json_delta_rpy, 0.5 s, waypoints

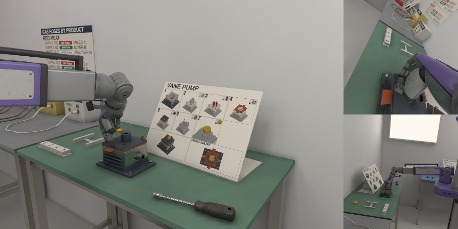R 643 147 915, -1 -1 -100, 25 97 -1, 0, tips 17 38 104, 20 56 103, 7 35 83, -8 31 74, -18 31 67. Base. Camera 194 -651 1235, 67 70 -25, 72 -69 -1

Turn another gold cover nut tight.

{"arm": {"position": {"x": -4.9, "y": -2.2, "z": -1.6}, "rotation": {"roll": 0.2, "pitch": -0.5, "yaw": -65.2}, "thumb": {"thumb_x": 0.9, "thumb_y": 7.2, "thumb_z": -4.0}, "index": {"index_x": 1.2, "index_y": -6.7, "index_z": -3.1}, "middle": {"middle_x": 0.0, "middle_y": -1.0, "middle_z": -1.9}, "ring": {"ring_x": 0.1, "ring_y": -0.8, "ring_z": -3.1}, "little": {"little_x": 1.2, "little_y": -0.2, "little_z": -2.2}}, "base": {"forward": -0.1, "left": 0.2, "turn_left": 0.0}}
